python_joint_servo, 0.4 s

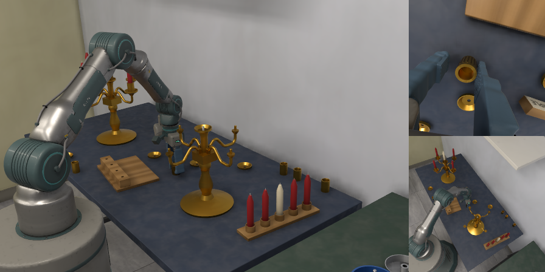R joints -21 51 88 0 41 36, 610 224 26, 0 0 -100, 26 97 0, 49. Torso joints 125. Base. Camera -338 -1149 841, 58 72 -39, 77 -64 -5
arm.servo_j([-0.369, 0.898, 1.528, -0.005, 0.710, 0.634])
arm.gripper.move(0.049)
torso.move(0.125)
base.move(0.000, 0.000, 0.000)

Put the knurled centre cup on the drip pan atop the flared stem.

arm.servo_j([-0.368, 0.898, 1.530, -0.005, 0.708, 0.633])
arm.gripper.move(0.009)
